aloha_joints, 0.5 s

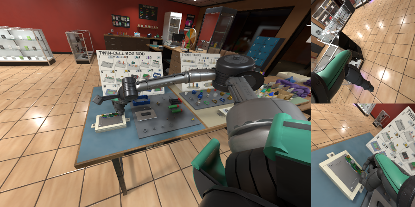R joints 121 58 -120 118 56 -58 75, 535 -196 36, 6 1 -100, 100 -4 6, 0, tips 16 37 106, 19 56 108, 6 44 72, -10 41 65, -22 40 58. L joints 109 68 -61 106 69 -112 58, 477 359 298, 0 0 -100, -85 -53 0, 96, tips 15 12 123, 21 -106 124, 4 -106 125, -13 -107 122, -28 -104 102. Torso joints 233. Base. Head -40 30. Camera 130 -59 400, 59 -56 -59, -64 -76 9
[1.905, 1.182, -1.059, 1.852, 1.199, -1.946, 1.009, 1.00, 0.015, 0.012, 0.123, 0.021, -0.106, 0.124, 0.004, -0.106, 0.125, -0.013, -0.107, 0.122, -0.028, -0.104, 0.102, 2.110, 1.013, -2.098, 2.062, 0.975, -1.020, 1.312, 0.00, 0.016, 0.037, 0.106, 0.019, 0.056, 0.108, 0.006, 0.044, 0.072, -0.010, 0.041, 0.065, -0.022, 0.040, 0.058, 0.233, 0.000, 0.000, 0.000, -0.704, 0.522]

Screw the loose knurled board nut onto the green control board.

[1.906, 1.182, -1.059, 1.852, 1.199, -1.947, 1.009, 1.00, 0.015, 0.012, 0.123, 0.021, -0.106, 0.124, 0.004, -0.106, 0.125, -0.013, -0.107, 0.122, -0.028, -0.104, 0.102, 2.108, 1.011, -2.098, 2.063, 0.973, -1.020, 1.315, 0.03, 0.011, 0.034, 0.105, 0.026, 0.059, 0.107, 0.006, 0.044, 0.071, -0.010, 0.041, 0.064, -0.022, 0.040, 0.059, 0.233, 0.000, 0.000, 0.000, -0.703, 0.523]
